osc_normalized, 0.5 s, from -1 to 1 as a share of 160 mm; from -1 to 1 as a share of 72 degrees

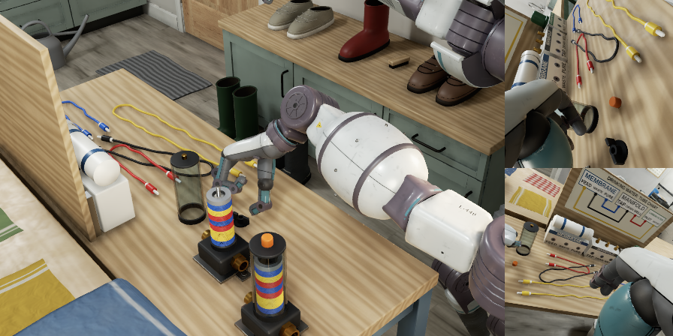R 451 -401 344, 0 0 -100, 99 -16 0, 119, tips 21 -14 152, 30 130 154, 6 130 155. L 749 -128 54, 41 22 -88, -48 88 0, 36, tips 23 -19 141, 23 -97 143, 9 -54 93. Camera 1127 786 859, -34 -74 -59, -89 45 -5

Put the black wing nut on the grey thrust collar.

[0.000, 0.000, 0.000, 0.000, 0.000, 0.000, -1.00, 0.000, 0.000, 0.000, 0.000, 0.000, 0.000, 0.000, 0.000, 0.000, -0.002, -0.005, -0.078, -0.001, -0.007, -0.004, 0.42, 0.006, -0.013, -0.017, 0.003, 0.012, -0.018, 0.000, 0.000, 0.000]
